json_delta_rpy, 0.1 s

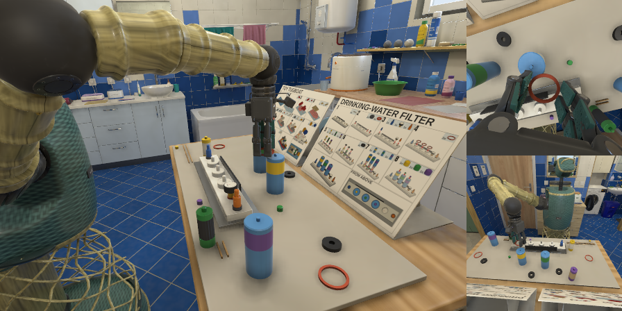R 754 -278 173, 1 -1 -100, -52 -85 0, 55. Base. Camera 495 -935 431, 22 90 -37, 96 -26 -5

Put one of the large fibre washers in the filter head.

{"arm": {"position": {"x": -13.3, "y": 24.3, "z": -1.2}, "rotation": {"roll": 0.2, "pitch": -0.1, "yaw": 3.5}, "grip": 0.46}}
